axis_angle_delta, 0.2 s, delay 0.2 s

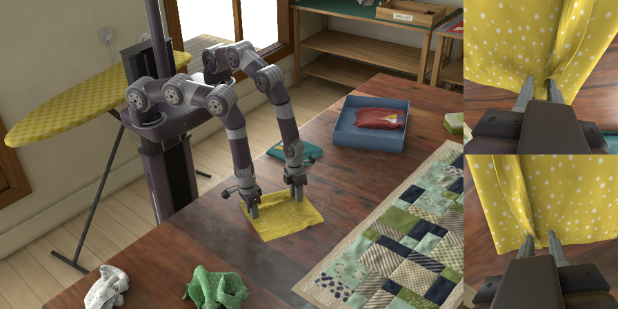R 426 -49 20, 2 10 -99, 93 -37 -2, 30. L 499 133 19, 8 -4 -100, -92 37 -9, 30. Base. Camera 1366 -1011 1214, -60 57 -56, 72 69 -9

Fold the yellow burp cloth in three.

right position: 1.9 -0.8 -0.1; rotation: -0.27 -0.96 0.07 1.0; gripper: 3.4
left position: 1.9 -0.7 0.1; rotation: -0.32 -0.95 0.00 5.4; gripper: 3.4
base: 0.0 0.0 0.0
